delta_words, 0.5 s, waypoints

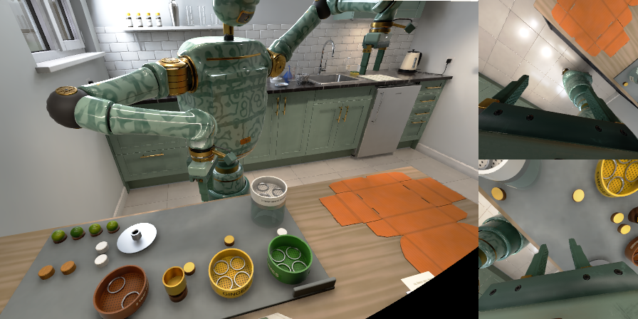R -102 412 508, 1 100 0, -19 0 -98, 42. L 497 134 884, 0 100 0, -76 0 -64, 110. Base. Camera 1366, -1 51 86, 100 2 0

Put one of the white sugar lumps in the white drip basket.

R left 173 down 38 near 62 tipnear 1 cw 2 L right 0 B500500500
